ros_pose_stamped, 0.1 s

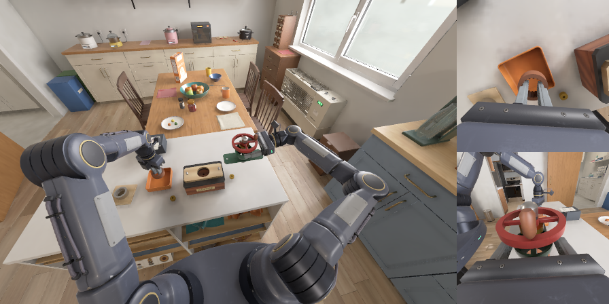R 504 -193 222, 3 98 -21, 100 -3 0, 79. L 563 232 90, -1 0 -100, -52 -86 0, 18. Base. Camera 52 -18 720, 66 -15 -73, -22 -98 0
right_pose: {position: {x: 0.5044, y: -0.1929, z: 0.2216}, orientation: {x: -0.560, y: -0.540, z: -0.450, w: 0.438}}
right_gripper: {position: 0.0795}
left_pose: {position: {x: 0.5626, y: 0.2321, z: 0.0898}, orientation: {x: -0.964, y: 0.268, z: 0.003, w: 0.001}}
left_gripper: {position: 0.0176}
base: {forward: 0.0000, left: 0.0000, turn_left: 0.000}

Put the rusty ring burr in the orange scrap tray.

right_pose: {position: {x: 0.5042, y: -0.1931, z: 0.2230}, orientation: {x: -0.558, y: -0.539, z: -0.452, w: 0.439}}
right_gripper: {position: 0.0604}
left_pose: {position: {x: 0.5661, y: 0.2443, z: 0.0717}, orientation: {x: -0.964, y: 0.267, z: 0.002, w: 0.003}}
left_gripper: {position: 0.0207}
base: {forward: 0.0001, left: 0.0001, turn_left: 0.000}
